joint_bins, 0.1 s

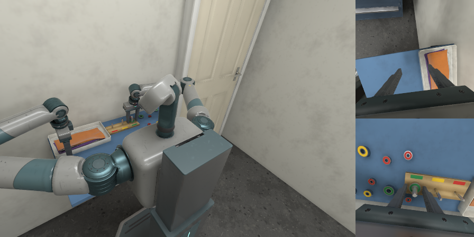R joints 94 36 -97 110 -98 81 -105, 611 -150 829, 18 0 -98, 0 100 0, 52. L joints 96 61 -83 137 91 -94 -14, 461 285 912, 17 0 -99, 99 1 17, 90. Torso joints 580. Base. Camera -339 334 1620, 59 -57 -57, -62 -77 14

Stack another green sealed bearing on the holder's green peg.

130 128 129 128 130 129 128 104 128 128 128 128 128 128 128 180 128 128 128 128
